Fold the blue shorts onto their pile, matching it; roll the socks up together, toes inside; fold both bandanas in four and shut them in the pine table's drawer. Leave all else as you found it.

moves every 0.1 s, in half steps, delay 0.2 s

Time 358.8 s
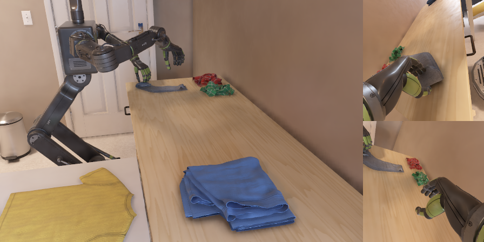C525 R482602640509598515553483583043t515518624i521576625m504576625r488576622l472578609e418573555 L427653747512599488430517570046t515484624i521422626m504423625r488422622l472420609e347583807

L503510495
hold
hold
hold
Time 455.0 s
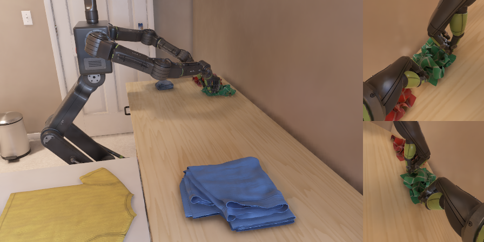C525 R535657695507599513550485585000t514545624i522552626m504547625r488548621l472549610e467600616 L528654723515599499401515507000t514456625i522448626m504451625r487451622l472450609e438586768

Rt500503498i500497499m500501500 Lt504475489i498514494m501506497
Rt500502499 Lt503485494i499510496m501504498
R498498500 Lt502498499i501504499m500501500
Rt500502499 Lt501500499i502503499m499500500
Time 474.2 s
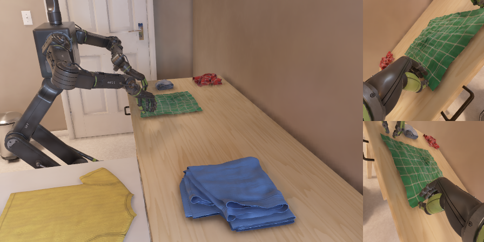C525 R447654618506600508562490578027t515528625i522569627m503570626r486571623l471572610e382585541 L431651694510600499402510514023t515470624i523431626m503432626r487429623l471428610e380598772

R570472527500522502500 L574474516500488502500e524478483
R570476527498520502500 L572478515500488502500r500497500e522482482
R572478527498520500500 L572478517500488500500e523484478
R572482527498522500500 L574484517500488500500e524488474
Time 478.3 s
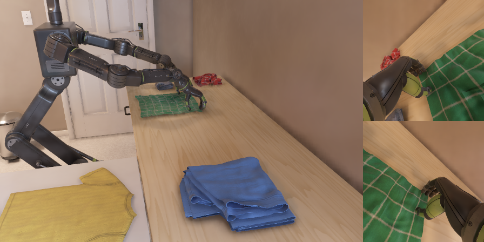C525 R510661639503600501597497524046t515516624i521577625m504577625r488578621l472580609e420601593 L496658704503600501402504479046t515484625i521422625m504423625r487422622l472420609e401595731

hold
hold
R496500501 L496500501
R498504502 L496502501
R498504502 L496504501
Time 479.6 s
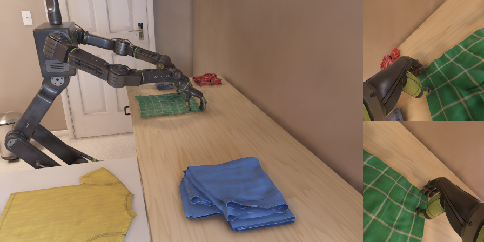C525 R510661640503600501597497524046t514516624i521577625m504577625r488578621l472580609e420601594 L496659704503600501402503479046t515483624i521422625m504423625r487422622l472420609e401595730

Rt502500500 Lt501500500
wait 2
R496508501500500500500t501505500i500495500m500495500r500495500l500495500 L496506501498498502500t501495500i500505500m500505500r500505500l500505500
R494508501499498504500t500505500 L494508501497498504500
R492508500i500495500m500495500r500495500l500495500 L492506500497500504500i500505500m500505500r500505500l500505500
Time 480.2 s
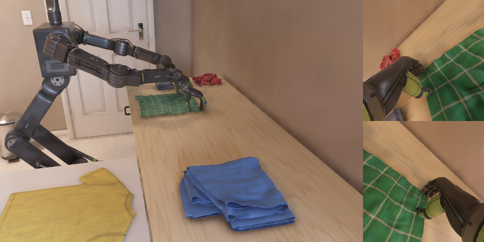C525 R510661640503600501597497524046t515516624i521577625m504577625r488578621l472580609e420601594 L496659704503600501402503479046t514484624i521423625m504423625r487422622l472420609e401595729

R490506500t500504500i500495500m500495500r500495500l500495500 L492506500500500502500t501496500i500505500m500505500r500505500l500505500
R490506500t501504500i500495500m500495500r500495500l500495500 L489506502t500496500m500505500r500505500l500505500
R488506498t501504500i500495500m500495500r500495500l500495500 L488506500t500496500i500504500m500505500r500505500l500505500
R488506498t501504500i500495500m500495500r500495500l500495500 L488506500t500496500i500504500m500505500r500505500l500505500
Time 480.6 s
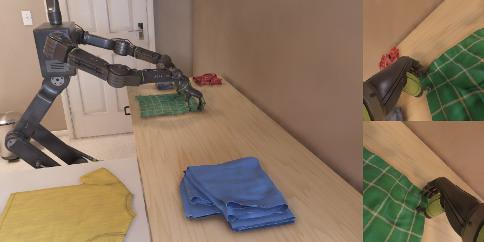C525 R509661639501600501597499525034t514521624i521570625m504570625r488571622l472572609e420601594 L495659704501600500402501478035t515479624i521429625m504430625r487429622l472427609e401595729

R490506498t501504500i500495500m500495500r500495500l500495500 L488506500t500496500i500504500m500505500r500505500l500505500
R490506500t500503500i500495500m500495500r500495500l501495500 L487506501t500496500i500504500m500505500r500505500l500505500
R488508500t500503500i500494500m500495500r500495500l501495500 L487506501t500496500i500505500m500505500r500505500l501506500
R488508500t500503501i500494500m500495500r500495500l500495500 L487508501t500497500m500505500r500505500l501506500
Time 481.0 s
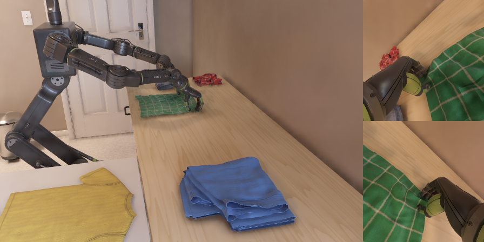C525 R508661639501600501597499525023t515526624i521564626m504564625r488564622l472566609e420601592 L494659704501600500402501478024t515473624i520433625m504436625r487436622l472434609e401596732

R488508498t501503501i500494500m500495500r500495500l500495500 L488508500500500500500t500497500i501504500m500505500r500505500l500505500
R488508498t501504501i500494500m500495500r500495500l500495500 L488506500t500497500i501504500m500505500r500505500l500505500
R488508498498500500500t501504500i500494500m500495500r500495500l500495500 L488506500t500497500i500504500m500505500r500505500l500505500
R488508498t501505500i500493499m500495500r500495500l500495500 L488508500t500497500i500504500m500505500r500505500l500505500
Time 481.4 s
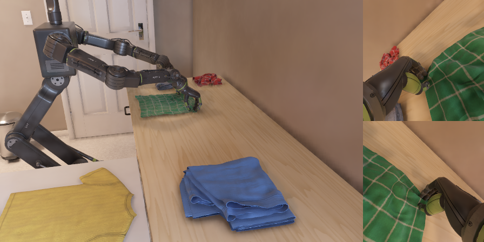C525 R506661639502600501597498525010t514532624i521556626m504557625r488557622l472559609e419602590 L492659703502600500402502478012t515468624i521438625m504443625r487443622l472441609e400596734

R488510498t501505500i500493499m500495500r500495500l500495500 L488508500t500497500i500504500m500505500r500506500l500506500
R490510498500500500500t500505500i500493498m500494500r500495500l500495500 L489506502t500497500i500504500m500505500r500506500l500506500
R492508498t500505500m500495500r500495500l500495500 L491506502t500497500i500504500m500505500r500506500
Rt500504500i500498499m500495499r500496500 Lt500497500i500504500m500505500
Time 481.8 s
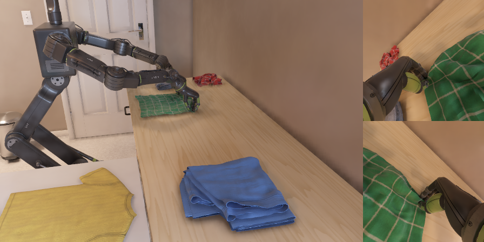C525 R505661639502600501597498525000t515537624i521552626m504552626r488552622l472553609e418602588 L491659703502600500402502478004t515464624i521443625m504448625r487449622l472447610e400596735

Rt502515495i499491497m501496498 L496508501t500496500i500504500
Rt503528488i498483493m501492496 Li500505500m500499500
Rt505537480i497477489m501489493 Lt500499500i500505500
Rt505537480 L495508503i500506499
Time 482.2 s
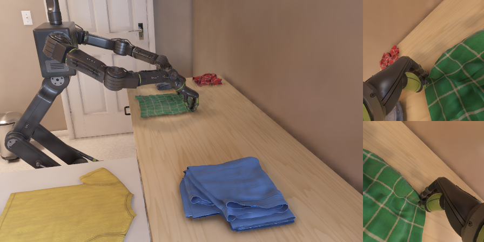C525 R505661638503600501597497525000t515538625i521551626m504550626r488547622l472549609e418602588 L491659703502600500402502478000t515464625i521447626m504451626r487453622l472451609e400596736

R496508499m502489494 Lt500491498m500504499
Lt502477491i499511495m500508497
Lt504465483i498518491m501511495
Rt505538480i497477488m503488494 Lt504463481i497521490m502512494
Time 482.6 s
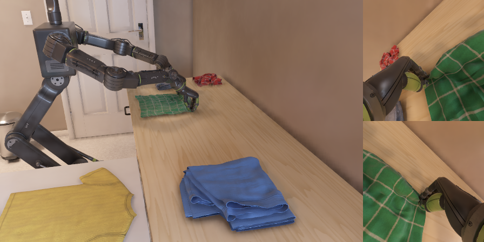C525 R505661638503600501597497525000t515539625i521551626m502549626r488547622l472549609e418602588 L490659703502600500402502478000t516463625i521449626m504450626r487453622l472451609e400596736

hold
Lm502511494
Lt504464481
L496506501m503510494
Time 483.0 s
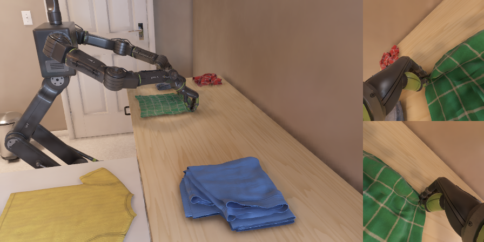C525 R505661638503600501597497525000t515539625i521551626m503549626r488547622l472549609e418602588 L490659703502600500402502478000t516461624i522448626m502453625r487454622l472451609e400596736

R492494498500502500500 L494496501502500498500
R488480498500502498500 L489482502503500495500
R485466495502502492500 L485468501502500492500
R478458496502502490500 L480458498502502490500i496523489
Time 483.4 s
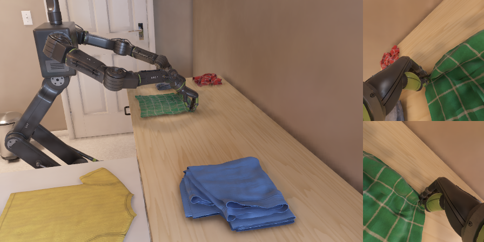C525 R504661638503600501597497524000t515539625i521551626m503549626r488547622l472549609e418602587 L490658703503600501402503478000t517460624i523447626m503453625r487454622l472451609e400596736

R475460495502502490500 L476460497502502488500
R473464494502500490500 L474464497502500488500
R473468494502500488500 L472470496502500490500
R471470494502500488500 L471472494502500490500
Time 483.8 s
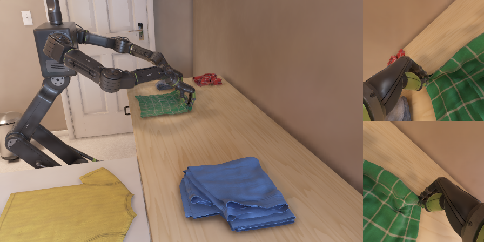C525 R500653637510600502597490523000t515539625i521551626m503549626r488547622l472549609e415601580 L486651703510599502403511479000t517459624i522447627m503453625r487454622l472451609e398595744

R467474493502500488500 L467476493502500488500
R463478492502502488500 L462478494502500488500
R461482492502502488500 L460482494502500488500e489498524
R460482494502500488500 L460484494502500488500e492498519
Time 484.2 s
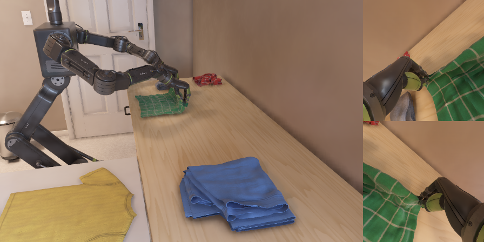C525 R495647635519598504596481523000t515539625i521551626m503549626r488547622l472549609e410601572 L480645701519598504404519479000t517459624i522447627m503453625r487454622l472451609e396594750

R460486494502500488500 L460486494502500488500
R459488491502500488500 L459488491502500488500
R459490491502500488500 L458492493502500488500
R459494491502500488500 L459494491502500488500
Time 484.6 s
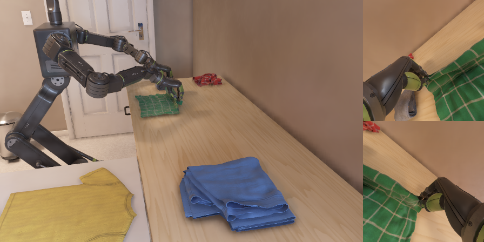C525 R487644633527596506594472521000t515539625i521551626m503549626r488547622l472549609e404602564 L472642700528596506406528480000t517459624i522447626m503453625r487454622l472451609e393595755

R458500493502500488500e473500474 L458498493502500488500
R458502493502500488500 L458502493502500488500
R459506491502502488500 L458506493502500488500e491512506
R459508491502502488500 L459508491502500488500e493512505
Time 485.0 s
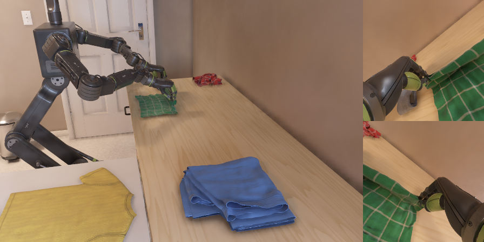C525 R479644631536593508591463521000t515539625i521551626m503549626r488547622l472549609e398603558 L464641698536593508409537480000t517459624i522447626m503453625r487454622l472451609e391597758

R461508492502500488500 L459508491502500488500
R461510492500500488500 L458512493502500488500
R461510492501500486500 L460512494502500488500
R461514492503500486500 L460514494503500486500
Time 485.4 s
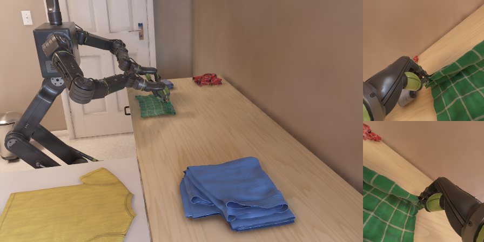C525 R470645629544589510587455519000t515539625i521551626m503549626r488547622l472549609e391604553 L456643696544589510413545481000t517459624i522447626m503453625r487454622l472451609e389601759

R462516494503500486500 L460516494505502487500
R465518493502502488500 L463518492504502489500e491520494
R465522493502502488500 L464522495502500488500e491520492
R469524493503500486500 L468524495503500486500e492524490
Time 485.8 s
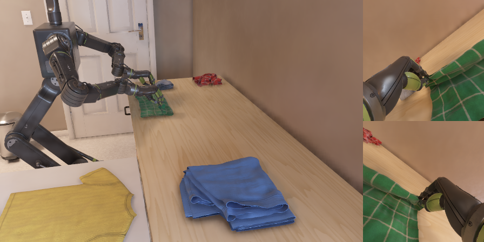C525 R463649627552584511582446518000t515539625i521551626m503549626r488547622l472549609e384606550 L448646694552584512417554483000t517459624i522447626m503453625r487454622l472451609e386606759

R478518497502500490500 L478518497502500490500e493518492
L490506498
hold
hold
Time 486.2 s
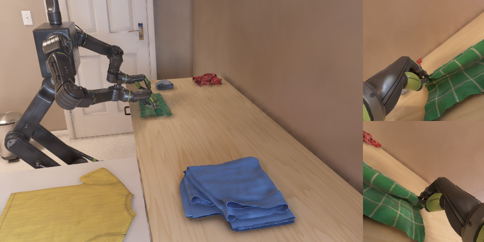C525 R457653626559580512578440517000t515539625i521551626m503549626r488547622l472549609e379608548 L443650693559580513422560483000t517459624i522447626m503453625r487454622l472451609e384610757

hold
hold
hold
L500498502
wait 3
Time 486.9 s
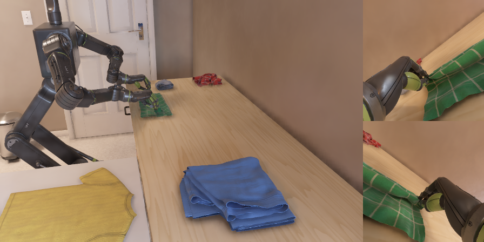C525 R458653626558580512579440517000t515539625i521551626m503549626r488547622l472549609e379609548 L443651693558580513422560483000t517459624i522447626m503453625r487454622l472451609e384610757

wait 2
R498500500498500510500 L498500502498500510500
R498504500496500522500 L498504502496500522500
R498506502495500525500 L498506502493500525500
R498506502495500525500 L498506502493500525500
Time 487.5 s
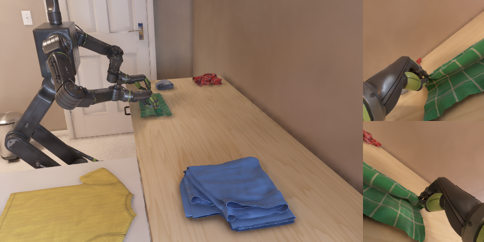C525 R458653626556582512580443517000t515539625i521551626m503549626r488547622l472549609e379608548 L443651693556582513420558483000t517459624i522447626m503453625r487454622l472451609e384610757

R498506502494500527500 L497506504494498527500
R498506502494500527500 L498506502494500527500e507484504
R498508502495500525500 L498506502495500525500
R498508502495500525500 L498506502493500525500
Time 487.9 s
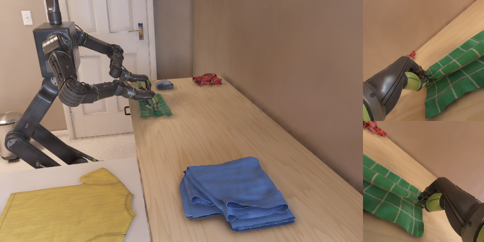C525 R457656626539592508590460519000t515539625i521551626m503549626r488547622l472549609e383605549 L442653693539592509410540481000t517459624i522447627m503453625r487454622l472451609e384609759

R500508502494500527500 L498508502492500527500
R500506502495500525500 L498506502495500525500
R498502502 L498502502497500516500
R496498501499500506500
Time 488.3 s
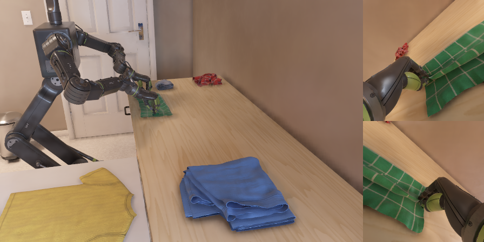C525 R457658626518598504596481520000t515540624i521551626m503549626r488547622l472549609e389603551 L442656693518598504404518479000t517459624i522447627m503453625r487454622l472451609e386606759

Re506492499 L498498502
hold
hold
hold
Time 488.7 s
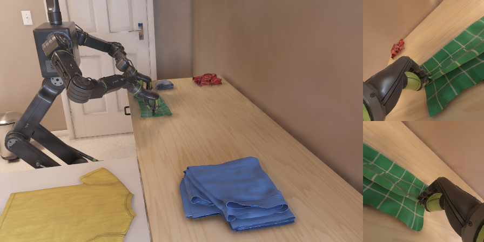C525 R456659626513599503597486520000t515540624i521551626m503549626r488547622l472549609e390602551 L441656693514599503403514479000t517459624i522446627m503453625r487454622l472451609e386606760

hold
hold
R500500502 L498500502
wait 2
L500498502
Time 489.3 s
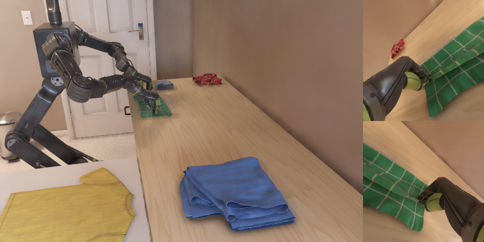C525 R456659626514599503597486520000t515540624i521551626m503549626r488547622l472549609e390602551 L441656693514599503403514479000t517459624i522446627m503453625r487454622l472451609e386606760

hold
R498496502499500506500t505532483i497480490m502491494r499502500l500502500 L500498502499498506500t503470485i497520491m502507496r500497500l500498500
R497496504497498516500t502512494i499499498m501505498r499507500l498510501 L500498500497498516500t500490494i499501498m501493499r499489501l498492501e511486494
R499496506493498523500t500488500i499516500m500517499r499526502l499521501 L500498498495500523500t499513500i499487500m500479501r499480501l499480501
R501496506492500527500t500478501i500521500m499519500r500527501l500522500 L501496496494500527500t498523501i499481500m500476501r500479500l500479500
R501496506494500527500t500475501i499520499m499514499r501518499 L502496498494500527500t498526502i499482499m501480500r501487499
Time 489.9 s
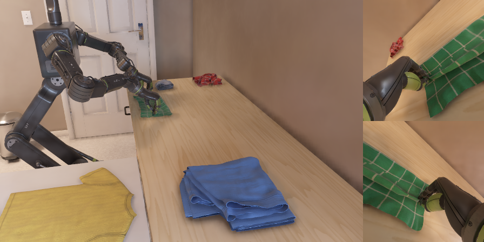C525 R456659626508600502597492521000t515540624i522552626m505552626r487550622l472552610e392602552 L441656693508600502403508478000t517458623i522445627m504451625r487450622l472448610e387605759

R499494506494500527500t500487500i500511499m500511499l501508499 L502496498494500527500t499514501m501490499r501491499l501492499
R499494506494500527500i500504500m500506500l501504499 L500496498494500527500t500504500i500497499m500497499r500494499l501495499
R501494506494500527500 L501494496494498527500r500496500
R501494506494500527500t500501500 L502494498494498527500t500499500
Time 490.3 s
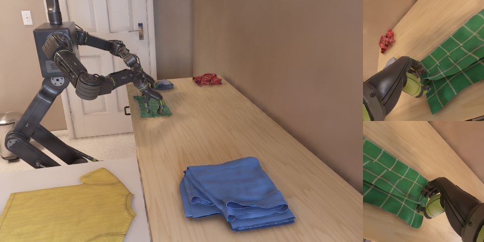C525 R456659627488599497597512521038t515519624i521573625m504571625r487575622l472574610e398601557 L441656692488599498403488479040t515481624i521426625m504426625r487429622l472427610e389602757

R501494506494500527500 L502494498492500527500l500499500
R501494506494500527500 L502494498492500527500
R503494507495500525500 L504494499494500527500
R503494507495500525500 L504494499494500527500
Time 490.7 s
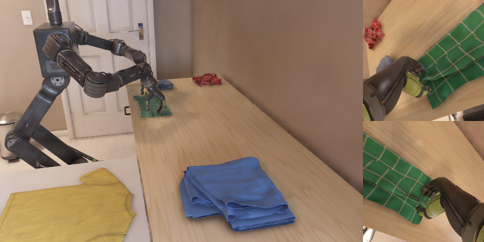C525 R455658628468594493592533520041t515519624i521575625m504575625r487575622l472576609e404601563 L441655691468594493408467480040t515481624i521426625m504425625r487425622l472424609e391601754

R503492507494500527500 L504494499495500525500e516488475
R501494506494500521500 L502494498494500519500
R499496504496500509500 L500496500498500510500
hold
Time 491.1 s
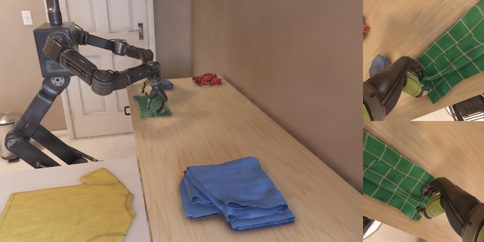C525 R456657629449586489584552518040t515519624i521574625m504575625r487575622l472576609e410601570 L442654690449585489417448482040t515481624i521426625m504425625r487425622l472423609e395599749

hold
R498496500
hold
hold
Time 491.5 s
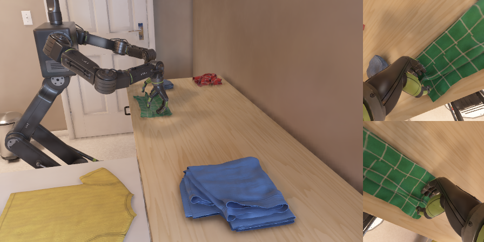C525 R456656629446583488581556517040t515519624i521574625m504575625r487575622l472576609e411601572 L442654690445583489419444482040t515481624i521426625m504425625r487425622l472423609e395599748

R490498498 L489498502
R482498496 L482498500
R479498494 L478498499
R479498494 L478498499
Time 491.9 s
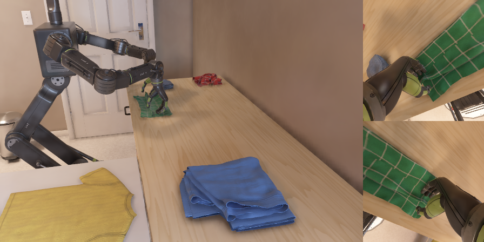C525 R455656628446583488581556517040t515519624i521574625m504575625r487575622l472576609e411601572 L441654690445583489419444482040t515481624i521426625m504425625r487425622l472423609e395599748

R479498494 L478498499
R478498496 L478498499498500500500
R478498496 L477498501
R479498494 L477498501
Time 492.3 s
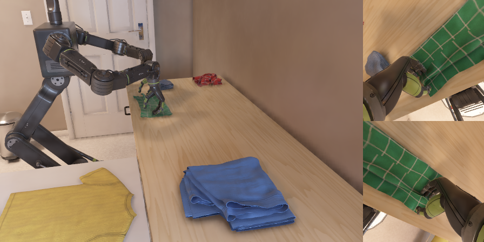C525 R451656627446583488581555517040t515519624i521574625m504575625r487575622l472576609e409601568 L437654690446583489419444482040t515481624i521426625m504425625r487425622l472423609e394600750

R479498494 L478498499
R478498496 L478500499
R479498494 L478500499
R481498494 L480498500
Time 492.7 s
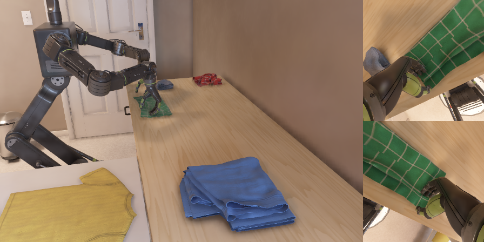C525 R446656625446583488581555517040t515519624i521574625m504575625r487575622l472576609e406601565 L432654689446583488419445482040t515481624i521426625m504425625r487425622l472423609e392601753

R486498497 L486498499
L494498501
hold
hold
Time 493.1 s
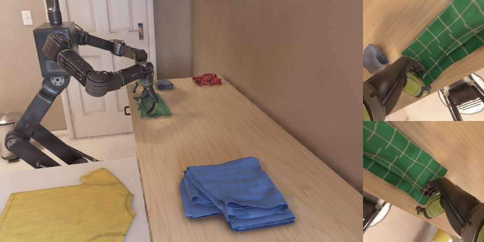C525 R443656624446583488581555517040t515519624i521574625m504575625r487575622l472576609e404600563 L429654689446583488419444482040t515481624i521426625m504425625r487425622l472423609e391602754

R502488502504498493500t500511500i500488500m500488500r500488500l500488500 L502488502502502492500t500488500i500512500m500511500r500512500l500512500
R505480503506498483500 L504480501504504482500
R511484504504498478500t500503500i500498500m500499500r500494500l500495500 L506482501505504477500t500495500i500505500m500504500r500505500l500505500
R515492505504496478500t501514497i499493498m500497499r500495500l500496500e492492488 L508492502505504477500t501490498i500504499m500502500r500505500l500504500
R521498506506494481500t500503500i500497500m500497500r500498500l500499500 L512500502502504480500t500498500i500502500m500503500r500502500l500501500
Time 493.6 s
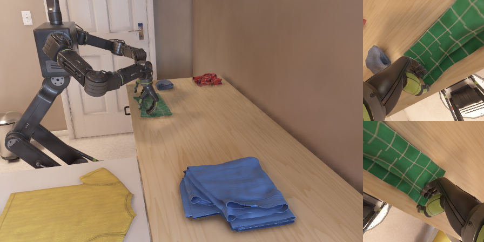C525 R444655624451586489584550519024t515527624i521566626m504566626r487566622l472567609e403600561 L430652689451586490415450483023t515473625i521435626m504433625r487434622l472433609e391601755

R521500506506496483500 L514502503501504484500t501492498i500506499m500503500
R519504506503496484500t500504499i500497499m500498499 L512506502503504486500t499502500i500501500m500503500
R519504506503496486500t500498501i500501500m500499500 L512506502503504486500t500493498i500504499m500502499
R519506506502498488500t500498501i500501500 L512506500501504486500t499504501i500498500m500501500
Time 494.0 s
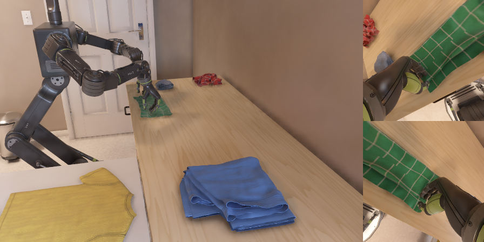C525 R449655626464593492590537524015t515533624i521562625m504563625r487562622l472565609e402599559 L433652690464593493408463484014t516467624i521439625m504437625r487438622l472435609e390600757

R521506506504498489500 L512506500501504486500t500503501
R521506508505496487500 L512506502502504488500i500497501e502496502
R519506506503496484500 L512506502503504486500
R517508506504496482500 L510506502502504482500
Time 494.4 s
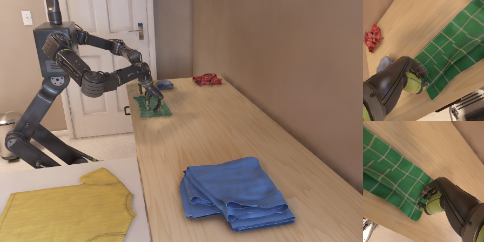C525 R454657627473596493592528527015t515532624i521562625m504562625r487562622l472565609e401600560 L436654690473596496405473487013t515467624i521439625m504438625r487438622l472435609e390601757

R513508505506496479500 L506508501503504478500
R509510504507498475500 L504510501503504474500
R506508501507500475500 L500510500503502474500
R500504502505500485500 L498504502501500484500
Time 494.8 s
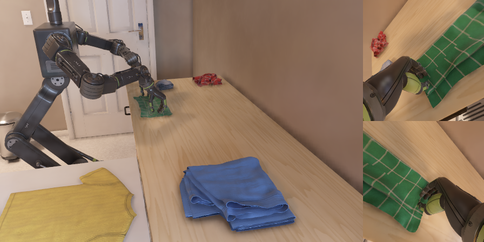C525 R459659628486599496594515531016t515532625i521562625m504562625r487562622l472565609e399602558 L440656690485599498402485489015t515468624i521438625m504438625r487438622l472435609e389602758

hold
hold
hold
R500500502 L498500502
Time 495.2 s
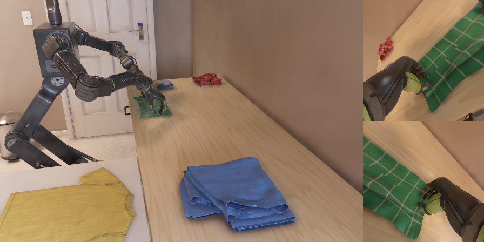C525 R460660628497600500595503531016t515532625i521562625m504562625r487562622l472565609e396603556 L440657690498600500401498490015t515468624i521438625m504438625r487438622l472435609e387604759

R498502500 L498504502
R498506500 L498506502
R498506502 L498506502
R498508502m500501500 L498508500
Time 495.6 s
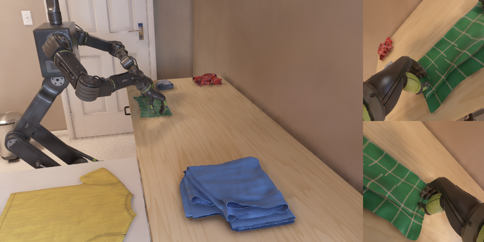C525 R460661628497600500595503531016t515532625i521562625m504562625r487562622l472565609e396603556 L440658690497600500401497489015t515468624i521438625m504438625r487438622l472435609e387604759

L498510502
hold
R498510502
hold
